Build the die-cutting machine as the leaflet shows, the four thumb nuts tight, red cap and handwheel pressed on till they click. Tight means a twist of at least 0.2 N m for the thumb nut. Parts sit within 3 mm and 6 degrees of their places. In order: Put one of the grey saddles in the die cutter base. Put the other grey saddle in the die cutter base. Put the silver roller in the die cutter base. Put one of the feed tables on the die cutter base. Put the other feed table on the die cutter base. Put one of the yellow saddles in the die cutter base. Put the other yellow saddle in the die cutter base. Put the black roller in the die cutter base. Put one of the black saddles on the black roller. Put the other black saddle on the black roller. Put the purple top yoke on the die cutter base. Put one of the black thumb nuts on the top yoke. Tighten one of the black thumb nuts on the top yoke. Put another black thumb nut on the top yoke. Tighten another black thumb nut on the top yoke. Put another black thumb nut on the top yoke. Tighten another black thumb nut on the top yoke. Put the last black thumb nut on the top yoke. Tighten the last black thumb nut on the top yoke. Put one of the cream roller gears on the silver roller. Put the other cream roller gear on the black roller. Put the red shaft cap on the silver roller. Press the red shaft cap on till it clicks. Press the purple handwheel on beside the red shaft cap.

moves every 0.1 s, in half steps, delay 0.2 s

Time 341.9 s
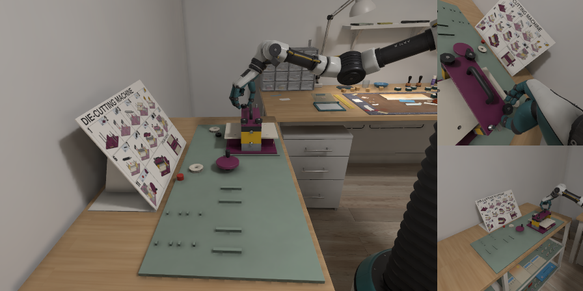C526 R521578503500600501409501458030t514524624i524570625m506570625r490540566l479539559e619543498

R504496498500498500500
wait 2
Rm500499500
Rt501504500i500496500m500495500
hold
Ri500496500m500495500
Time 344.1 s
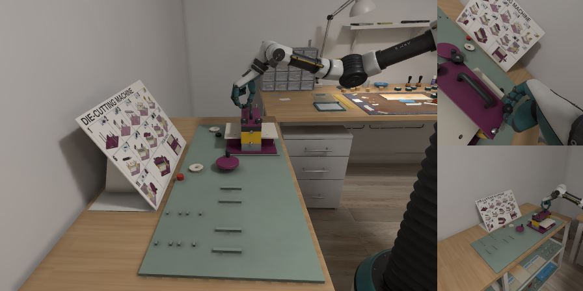C526 R521578503500600500401500488016t512530624i523561625m506561625r490540559l479540553e623548499

R503494500500544500500
R504494498500534500500
Rt512535484m499481490r500501499l500501499
hold
Rt515535484m498480490r500502499
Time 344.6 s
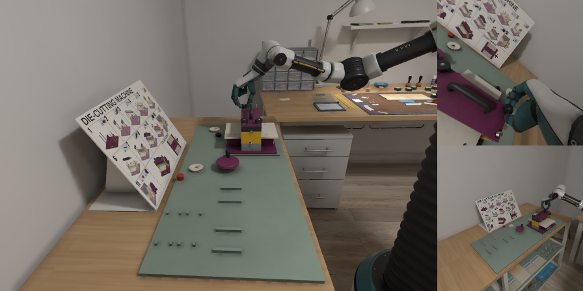C526 R521578503500600500400500509015t509531623i523560624m507562625r490541557l478541552e623550497

hold
R504494498m495479489
hold
Rt514536483
hold
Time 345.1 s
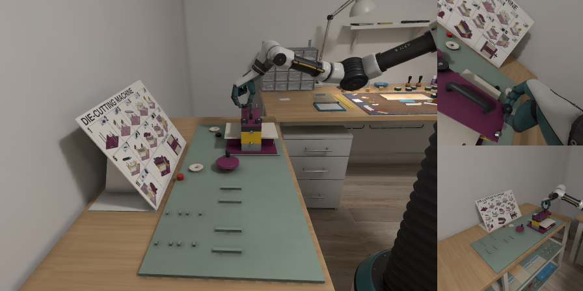C526 R521578503500600500400500509016t511530624i523560624m508562625r490543556l478541551e623550497

Rt516536483
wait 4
Rt516536483
hold
hold
R505494497500514500500
R505494497500524500500
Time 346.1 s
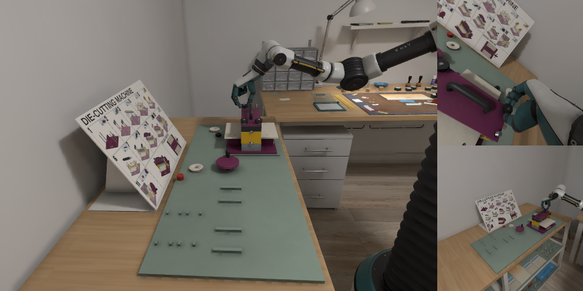C526 R521578504500600500400500508016t512530624i523561624m508562625r490543556l478541551e623550497

R504494498500518500500t517536482
hold
Rt507533484i498485494m497478488
hold
Rt503532485m496477488
